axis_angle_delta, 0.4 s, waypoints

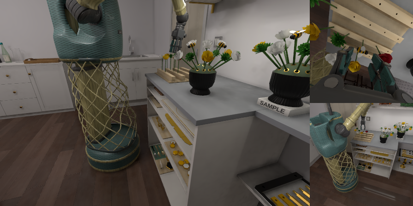R 613 67 1085, -18 -12 -98, 60 -80 -1, 53. Base. Camera 734 -1091 1146, -22 89 -40, 97 23 -1

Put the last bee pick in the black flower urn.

position: 0.0 0.2 -5.5; rotation: -0.14 -0.95 0.27 0.2
